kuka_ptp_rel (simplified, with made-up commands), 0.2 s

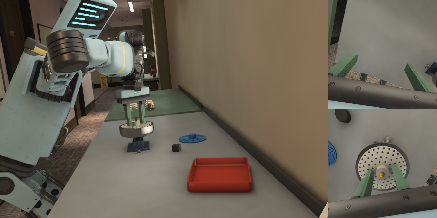R joints 7 110 28 137 105 -79 -52, 345 -328 100, 0 0 -100, -96 -29 0, 42. L joints 140 16 -85 100 111 -97 86, 432 15 204, 0 0 -100, 0 -100 0, 110. Torso joints 361. Base. Camera 165 -1435 333, 25 95 -17, 96 -27 -9

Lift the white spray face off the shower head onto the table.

R: PTP_REL {A1 0.03, A2 -0.02, A3 -0.03, A4 -0.03, A5 0.01, A6 -0.01, A7 0.15}
R: GRIP(1.8)
